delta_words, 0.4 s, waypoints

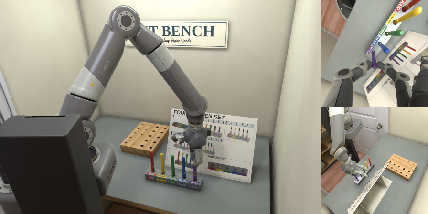R 105 720 885, -1 100 5, -20 -5 98, 10, tips 0 -18 175, 30 122 159, 0 15 177, -30 122 159. Base. Camera 875, -3 45 89, 100 6 0

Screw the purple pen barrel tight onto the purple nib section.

R down 1 away 1 cw 50 close 10t500509496i500487510m500487495r500487510 B500500500
